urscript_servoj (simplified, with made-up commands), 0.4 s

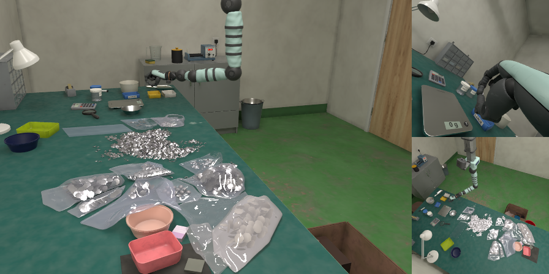R joints 35 -10 99 0 -7 0, 441 -283 151, 59 -40 -71, 58 -40 71, 0, tips 15 39 109, 21 52 110, 5 44 65, -12 42 58, -28 39 52. Torso joints 338. Base. Camera 737 1968 661, -27 -89 -36, -96 29 1
servoj([0.6032, -0.1690, 1.7327, -0.0080, -0.1297, 0.0019])
rq_move(255)
set_thumb([0.015, 0.039, 0.109])
set_index([0.021, 0.052, 0.110])
set_middle([0.005, 0.044, 0.065])
set_ring([-0.012, 0.042, 0.058])
set_little([-0.028, 0.039, 0.052])
set_torso([0.338])
set_base([0.000, 0.000, 0.0000])

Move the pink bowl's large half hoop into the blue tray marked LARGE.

servoj([0.6009, -0.1699, 1.7336, -0.0058, -0.1302, 0.0023])
set_thumb([0.016, 0.043, 0.107])
set_index([0.021, 0.048, 0.108])
set_middle([0.005, 0.045, 0.065])
set_ring([-0.011, 0.042, 0.058])
set_little([-0.027, 0.039, 0.052])
set_base([0.000, -0.086, -0.0001])
